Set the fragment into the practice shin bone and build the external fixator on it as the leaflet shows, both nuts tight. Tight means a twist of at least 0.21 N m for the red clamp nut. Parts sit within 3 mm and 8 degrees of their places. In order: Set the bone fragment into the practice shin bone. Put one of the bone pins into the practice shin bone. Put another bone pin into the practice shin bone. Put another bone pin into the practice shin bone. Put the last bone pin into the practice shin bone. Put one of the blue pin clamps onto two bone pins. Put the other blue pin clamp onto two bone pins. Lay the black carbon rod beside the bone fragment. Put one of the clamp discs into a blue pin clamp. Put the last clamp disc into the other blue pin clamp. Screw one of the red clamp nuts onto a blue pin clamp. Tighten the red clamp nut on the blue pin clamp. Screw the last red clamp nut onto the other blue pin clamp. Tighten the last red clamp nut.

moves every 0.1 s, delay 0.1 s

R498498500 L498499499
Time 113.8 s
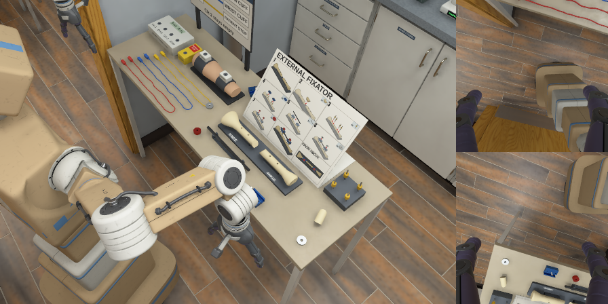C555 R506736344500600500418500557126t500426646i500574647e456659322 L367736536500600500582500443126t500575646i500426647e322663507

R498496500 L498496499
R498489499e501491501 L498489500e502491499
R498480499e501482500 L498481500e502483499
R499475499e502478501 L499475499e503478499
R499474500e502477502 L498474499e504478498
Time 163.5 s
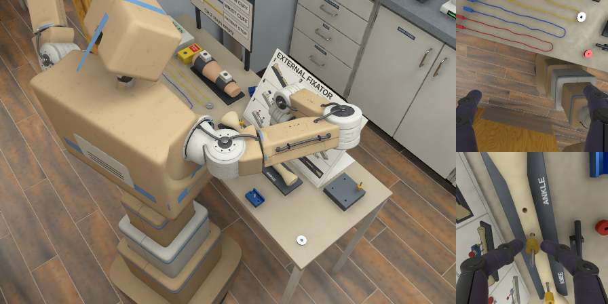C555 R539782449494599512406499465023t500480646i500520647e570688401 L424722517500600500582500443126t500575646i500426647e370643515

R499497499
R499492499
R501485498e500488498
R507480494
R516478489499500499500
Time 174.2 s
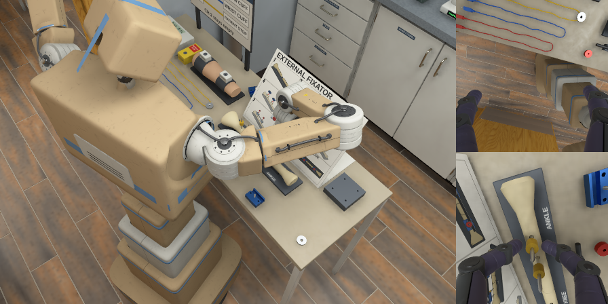C555 R545780441499600502407500465024t500480646i500520646e570685399 L424722517500600500582500443126t500575646i500426647e370643515

R499461500500479493500t500493500i500507500e493464508
R498463499499474491500t500484500i500516500e490460511
R498471499498475491500e488466513
R499484499498485494500t500491500e492481509
Re497494504
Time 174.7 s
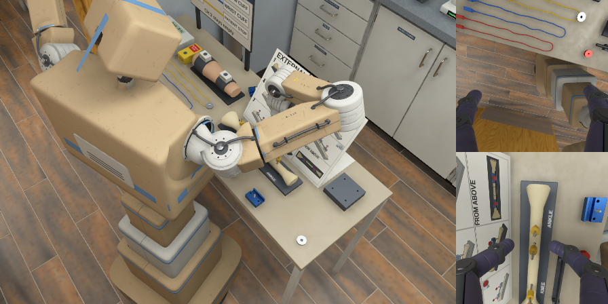C555 R545764441511599503427510433052t500465646i500533647e566669403 L424722517500600500582500443126t500575646i500426647e370643515

R500499499500499500500
hold
hold
B500500501
B502504508
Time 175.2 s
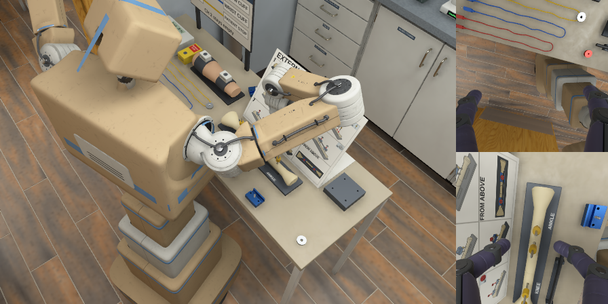C555 R545763441512599503428511431055t500464646i500536646e566669403 L424722517500600500582500443126t500575646i500426647e370643515

B505511522
B507519537
B509527551
B511532561
B513536569
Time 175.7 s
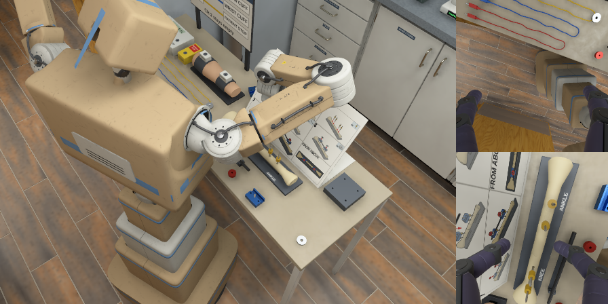C555 R535763462511599504437511423055t500464646i500536646e559669433 L406722523500600500589500454126t500575646i500426647e348643512

B513537571
B512537570
B511533563
B510528555
B508522543
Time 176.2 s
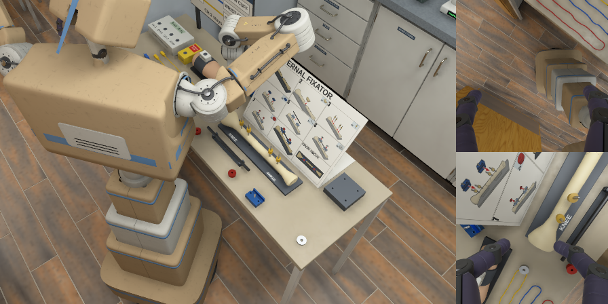C555 R507763500510599507459511410055t500464646i500536646e540669475 L367722526500600500597500477126t500575646i500426647e315643502

B505514528
B502506512
hold
hold
hold
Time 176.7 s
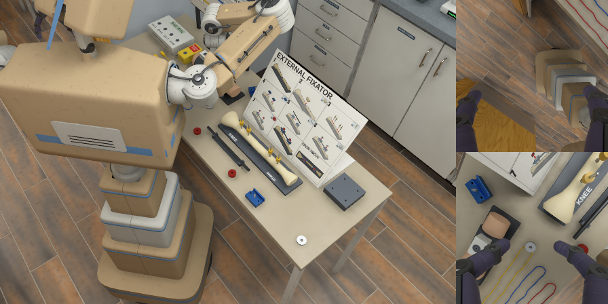C555 R499763508510599508465511407055t500464646i500536646e535669483 L357722525500600500599500484126t500575646i500426647e309643499

hold
hold
hold
hold
R502490500500497500500
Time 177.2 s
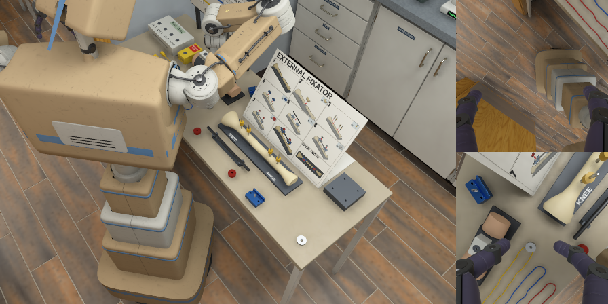C555 R499763508510599508465511407055t500464646i500536646e534669483 L357722525500600500599500484126t500575646i500426647e309643499

R506482505499493499500
R517481517498491499500
R529485529498490499500
R538491537498488499500
R542497542498487498500
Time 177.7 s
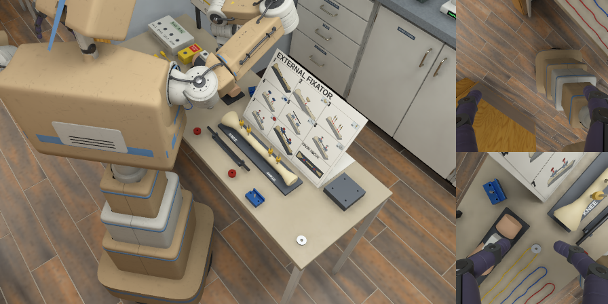C555 R508756518509599506479508403055t500464646i500536646e537666480 L357722525500600500599500484126t500575646i500426647e309643499

R543503543498487498500e490503512
R541510540498486498500
R530527529499486498500
R517546517499487498500e492533519
R508555506499488498500e494539516
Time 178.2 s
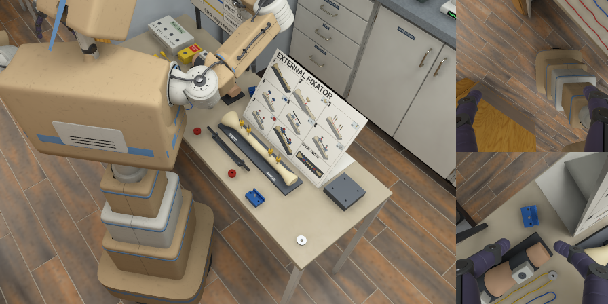C555 R526762536510599503501503400055t500464646i500536646e532670486 L357722525500600500599500484126t500575646i500426647e309643499

R502552501500489498500e497540510
R499540498500490498500
R499527498500492499500
R499513499500495499500
hold
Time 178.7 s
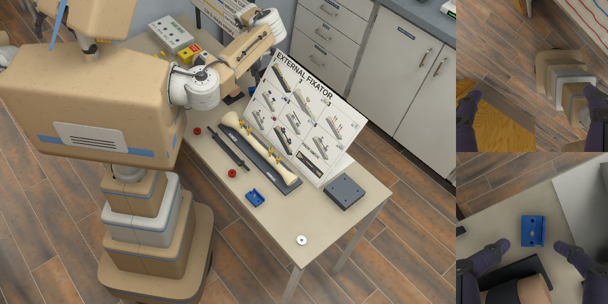C555 R529787538511599502521500402055t500464646i500536646e530688492 L357722525500600500599500484126t500575646i500426647e309643499

R499499499
hold
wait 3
R498498499
hold
hold
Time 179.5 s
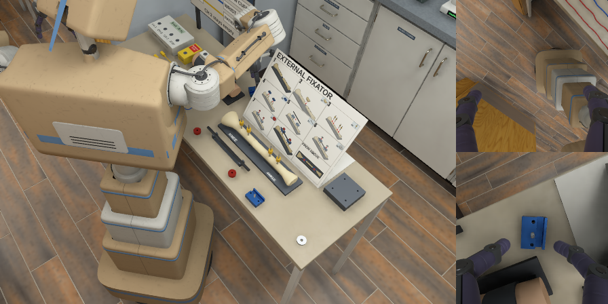C555 R528787539512599503522500402055t500464646i500536646e530688492 L357722525500600500599500484126t500575646i500426647e309643499

hold
R500501498500501500500
R501505497
R502512497500501500500
R503517497500502500500
R502518498
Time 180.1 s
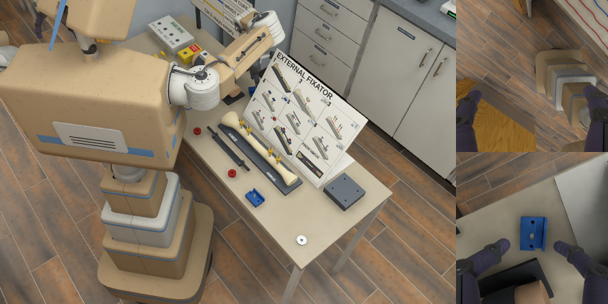C555 R528790538512599502521500402055t500464646i500536646e529690492 L357722525500600500599500484126t500575646i500426647e309643499

R502518499
R501513499
R500507499t500505500i500495500
R500503498
Ri500495500
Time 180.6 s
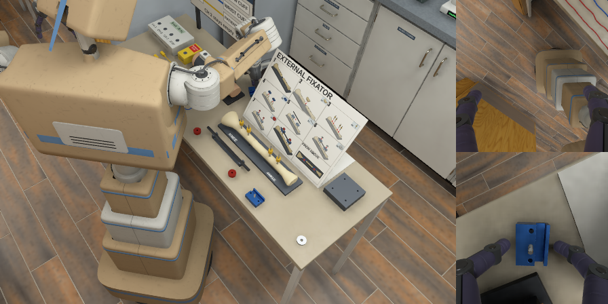C555 R530799538512599502520500402051t500466646i500534647e528696493 L357722525500600500599500484126t500575646i500426647e309643499

Rt500504500i500495500
Rt500504500i500495500
Rt500504500i500495500
Rt500504500i500495500
Rt500501500i500499500
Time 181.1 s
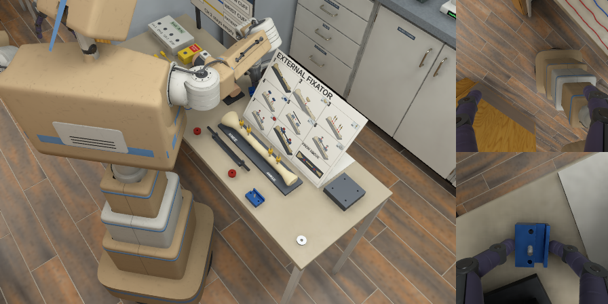C555 R530799538512599502520500402039t500472646i500528647e528696493 L357722525500600500599500484126t500575646i500426647e309643499

Rt500508498i500487496
Rt500516495i500475491
Rt500522492i500468487
Ri500470488
Rt500523492i500469488
Rt500522492
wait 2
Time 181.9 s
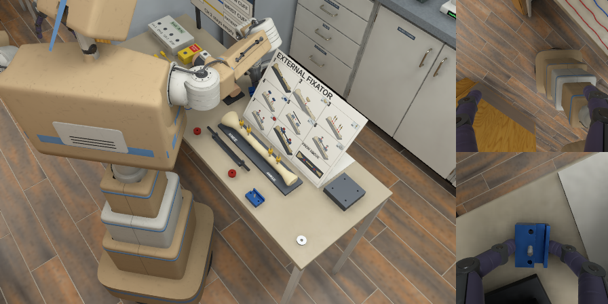C555 R530799538512599502520500402035t500473645i500526646e528696493 L357722525500600500599500484126t500575646i500426647e309643499

R500493499
R499487499
R498475501
R496463503
R492450505499502500500
R488445501498505501500
